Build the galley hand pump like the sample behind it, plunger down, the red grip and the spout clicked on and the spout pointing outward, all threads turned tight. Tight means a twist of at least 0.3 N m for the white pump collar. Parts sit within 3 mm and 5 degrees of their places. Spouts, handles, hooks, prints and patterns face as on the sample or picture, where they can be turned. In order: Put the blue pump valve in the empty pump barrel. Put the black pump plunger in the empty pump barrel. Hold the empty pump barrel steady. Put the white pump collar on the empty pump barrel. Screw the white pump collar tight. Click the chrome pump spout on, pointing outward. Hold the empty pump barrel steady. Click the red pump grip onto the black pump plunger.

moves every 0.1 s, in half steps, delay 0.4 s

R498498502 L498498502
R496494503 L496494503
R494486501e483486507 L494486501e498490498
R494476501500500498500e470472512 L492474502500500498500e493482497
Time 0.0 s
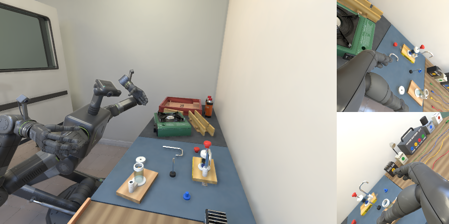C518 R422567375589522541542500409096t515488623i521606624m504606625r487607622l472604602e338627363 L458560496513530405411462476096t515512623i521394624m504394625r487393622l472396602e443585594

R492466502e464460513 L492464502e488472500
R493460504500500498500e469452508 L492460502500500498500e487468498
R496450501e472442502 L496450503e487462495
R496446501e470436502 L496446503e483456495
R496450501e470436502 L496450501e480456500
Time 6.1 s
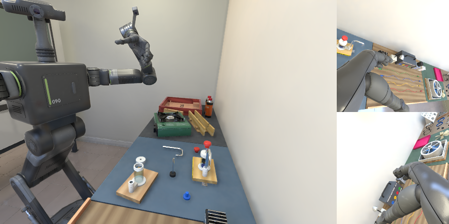C518 R392498305597522505505500400096t515488623i521606624m504606625r487607622l472604602e280531340 L470491403476530407408462511096t515512623i521394624m504394625r487393622l472396602e474524503

R504498499502500500500
R511498502505496497500
R522498506511492494500
R533496512521488492500
R544496514530484488500
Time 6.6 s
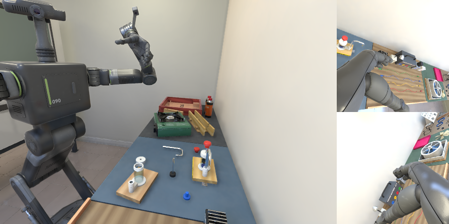C518 R392498305597522505505500400096t515488623i521606624m504606625r487607622l472604602e280531340 L470491404476530407408462511096t515512623i521394624m504394625r487393622l472396602e474524503

R554496516538480486500e523482463
R563494520547476482500e530484455
R570492525558472482500e538484447
R577492529566470483500e549484441
R585492530576470483500e559482437
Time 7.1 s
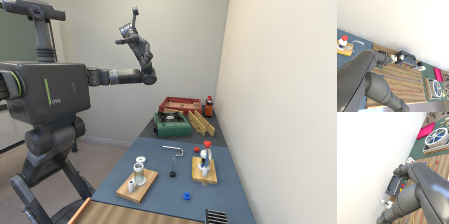C518 R397497307598515515513513402096t515488623i521606624m504606625r487607622l472604602e283530335 L470491404476530407408462511096t515512623i521394624m504394625r487393622l472396602e474524503

R592492531585470485500e565482436
R596494532596470489500
R600498529603470494500
R606502530612470498500
R611510527617472505500
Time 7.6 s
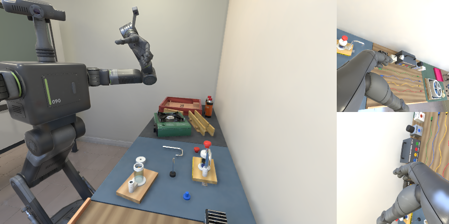C518 R414495314592486538539555426096t515488623i521606624m504606625r487607622l472604602e293526322 L470491404477530407408462511096t515512623i521394624m504394625r487393622l472396602e474524503

R618518528623474514500
R624530528629476521500
R626542528632478527500
R629554525633482535500
R631562523634486539500
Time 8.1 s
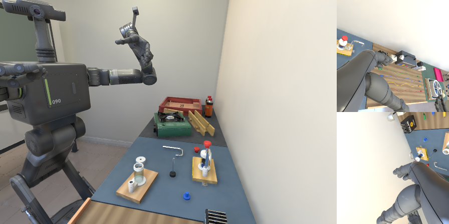C518 R439493321581449529551586507096t515488623i521606624m504606625r487607622l472604602e315524306 L470491403477530407408462511096t515512623i521394624m504394625r487393622l472396602e474524503

R636572520637492542500
R635584512635498544500
R634594506636504546500
R627606505634512547500
R620620507632516549500
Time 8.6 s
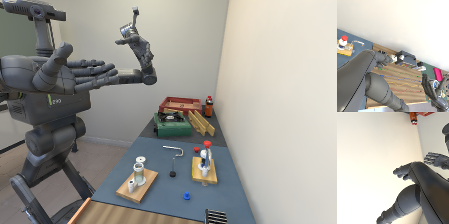C518 R471505325592463487525532591096t515488623i521606624m504606625r487607622l472604602e346531298 L470491403477530407408462511096t515512623i521394624m504394625r487393622l472396602e474524503

R607634515627520552500e601552545
R593640526621522553500e592552551
R580646541613524553500e585552557
R562644553604526551500
R547640564596526550500
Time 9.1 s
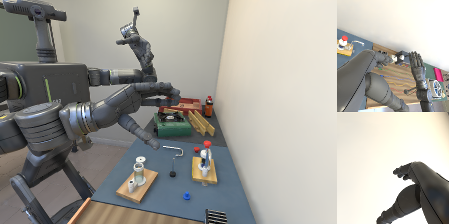C518 R504533326593529476537438570096t515488623i521606624m504606625r487607622l472604602e376542303 L471491403477530407408462511096t515512623i521394624m504394625r487393622l472396602e474524503

R532628569587524548500
R521618573576522546500
R511604575568520544500e543528553
R504588573556518538500e536520548
R498572564545516532500e529518541
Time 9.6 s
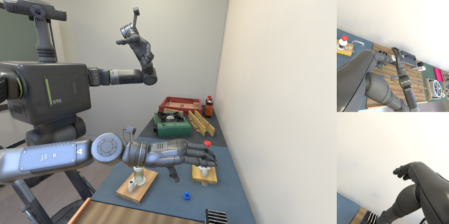C518 R523571339566574513575435489096t515488623i521606624m504606625r487607622l472604602e396555317 L471491404476530407408462511096t515512623i521394624m504394625r487393622l472396602e474524503

R495558556536512527500
R493542544529510523500
R496524529519506515500
R495512515
R497502505502500502500
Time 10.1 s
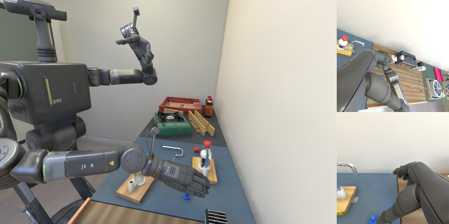C518 R525597358543576548585482451096t515488623i521606624m504606625r487607622l472604602e406562330 L471491404476529407408462511096t515512623i521394624m504394625r487393622l472396602e474524503

hold
hold
hold
R498498500
hold
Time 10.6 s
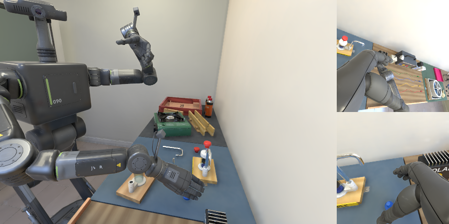C518 R524604366537573557584500446096t515488623i521606624m504606625r487607622l472604602e408565334 L471491404476529407408462511096t515512623i521394624m504394625r487393622l472396602e474524503

hold
R496496499
hold
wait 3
Ri499500500m500496500
Ri498500500m500476497r500484501l500495502
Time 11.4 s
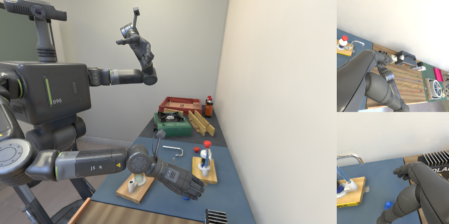C518 R524603365537573557584500446096t515488623i521606624m504606625r487607622l472604602e408565334 L471491404476529407408462511096t515512623i521394624m504394625r487393622l472396602e474524503

Ri496500500m501449480r500456492l502471507
Ri495500500m502444456r502437465l506442492
Rm502464456r503451448l507441464
Rm501486472r503477456l505465455
Rl501492466
Rm500499495r500500495l500500485
Rt500501500i500498500r500500496l501500494
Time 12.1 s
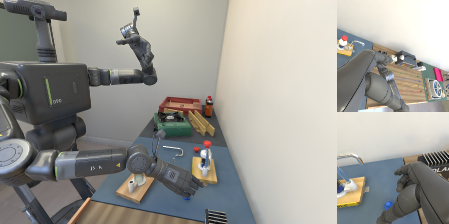C518 R524603365537573557584500446074t515488623i517605624m505549595r488551603l475560605e408565334 L471491404476529407408462511096t515512623i521394624m504394625r487393622l472396602e474524503

R496508499t500507501i500493501
R496522499t500512501i500488500
R493546495500502500500t500514500i500492499
R493562493t500513495
R493562493t500512489i500494491
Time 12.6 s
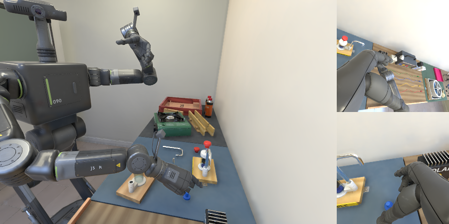C518 R524603365537573557584500446069t515489623i515601625m506544575r490540568l479539560e408565334 L471491404476529407408462511096t515512623i521394624m504394625r487393622l472396602e474524503

R495546497500500500500t500512484i500489484
R496524499t501510487i501489484
Rt501511492i501490490
Rt501511497i501490497
R498496498t500504499i500496498m500500499r500500499
